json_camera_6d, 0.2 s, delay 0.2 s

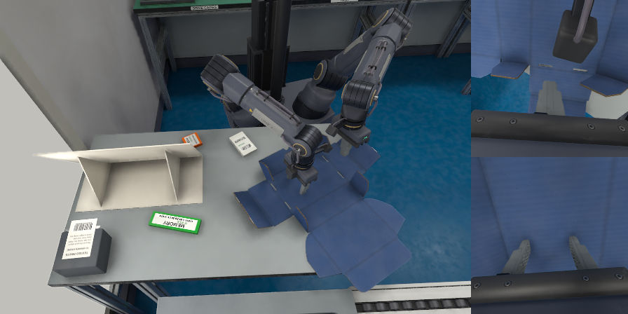R 205 87 1012, 4 59 81, 50 69 -52, 60. L 351 -18 969, 10 67 74, -50 -61 62, 0. Base. Camera 891, -4 -59 -81
{"right": {"position": [0.205, 0.087, 1.012], "rotation": [0.862, -0.428, 0.271, 0.505, 0.686, -0.524], "gripper": 0.060}, "left": {"position": [0.351, -0.018, 0.969], "rotation": [-0.859, 0.431, -0.275, -0.501, -0.605, 0.618], "gripper": 0.000}, "base": [0.000, 0.000, 0.000]}

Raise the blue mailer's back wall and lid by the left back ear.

{"right": {"position": [0.205, 0.094, 1.021], "rotation": [0.862, -0.430, 0.269, 0.506, 0.687, -0.522], "gripper": 0.060}, "left": {"position": [0.402, 0.054, 0.917], "rotation": [-0.859, 0.432, -0.274, -0.476, -0.477, 0.739], "gripper": 0.000}, "base": [0.000, 0.000, 0.000]}
